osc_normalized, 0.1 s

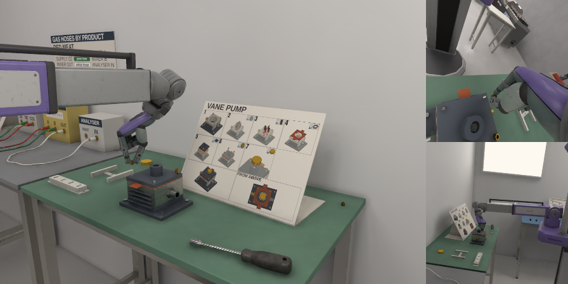R 645 152 958, 1 1 -100, -80 59 -1, 0, tips 15 43 122, 16 63 122, 7 34 71, -8 29 64, -17 31 56. Base. Camera 190 -653 1235, 66 71 -25, 73 -69 -1

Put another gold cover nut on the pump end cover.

[-0.003, -0.005, -0.015, -0.001, 0.001, 0.025, 1.00, 0.000, 0.000, 0.000, 0.000, 0.000, 0.000, 0.000, 0.000, 0.000, 0.000, 0.000, 0.000, 0.000, 0.000, 0.000, 0.000, 0.000, 0.000]
